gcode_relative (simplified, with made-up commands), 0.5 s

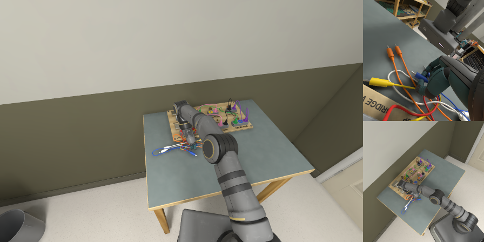R 468 172 14, 6 -20 -98, -96 -28 0, 2, tips 14 26 90, 16 44 92, 6 37 53. Base. Camera 20 171 654, 69 10 -71, 15 -99 0

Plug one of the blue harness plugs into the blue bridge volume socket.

G91 G1 X-34.8 Y-25.3 Z-0.7 A-3.3 B0.1 C1.6 S0.0
M100 (thumb) -0.7 -5.1 3.4
M100 (index) -1.2 3.6 3.0
M100 (middle) 0.0 1.0 -0.7
